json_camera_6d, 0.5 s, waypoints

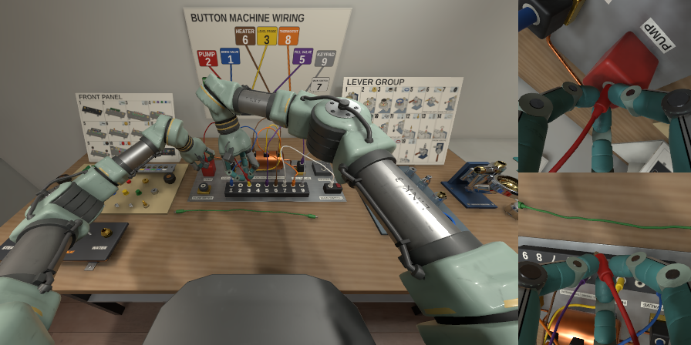R -40 8 560, 25 80 54, -83 -11 55, 9, tips 0 -14 145, 10 7 144, -9 6 145. L -216 -49 746, 18 30 94, -29 93 -24, 8, tips 0 12 143, 8 -8 144, -9 -9 144. Base. Head 0 42. Camera 549, 0 -74 -68
{"right": {"position": [-0.040, 0.008, 0.560], "rotation": [-0.502, 0.587, -0.635, -0.828, -0.112, 0.550], "gripper": 0.009, "thumb": [0.000, -0.014, 0.145], "index": [0.010, 0.007, 0.144], "middle": [-0.009, 0.006, 0.145]}, "left": {"position": [-0.216, -0.049, 0.746], "rotation": [0.941, 0.228, -0.249, -0.288, 0.928, -0.238], "gripper": 0.008, "thumb": [0.000, 0.012, 0.143], "index": [0.008, -0.008, 0.144], "middle": [-0.009, -0.009, 0.144]}, "base": [0.000, 0.000, 0.000], "head": [-0.001, 0.741]}

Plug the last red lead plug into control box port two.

{"right": {"position": [-0.040, 0.008, 0.561], "rotation": [-0.501, 0.587, -0.635, -0.828, -0.112, 0.550], "gripper": 0.000, "thumb": [0.000, -0.009, 0.142], "index": [-0.006, 0.003, 0.135], "middle": [0.007, 0.003, 0.136]}, "left": {"position": [-0.216, -0.051, 0.744], "rotation": [0.941, 0.227, -0.250, -0.288, 0.926, -0.242], "gripper": 0.013, "thumb": [0.000, 0.014, 0.143], "index": [0.009, -0.009, 0.144], "middle": [-0.010, -0.009, 0.144]}, "base": [0.000, 0.000, 0.000], "head": [-0.003, 0.741]}
